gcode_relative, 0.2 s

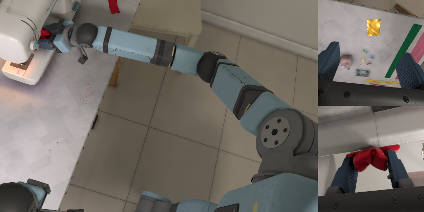R 730 -558 851, 85 -1 -53, 1 100 1, 51. L 510 -26 1050, 0 0 -100, 0 100 0, 94. Camera 363 -24 1775, -6 -41 -91, -95 -26 18

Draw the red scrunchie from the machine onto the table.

T1 G91 G1 X-0.2 Y-0.4 Z-0.2 A0.1 B-0.1 C0.0 S41.1
T2 G91 G1 X0.0 Y-0.1 Z0.0
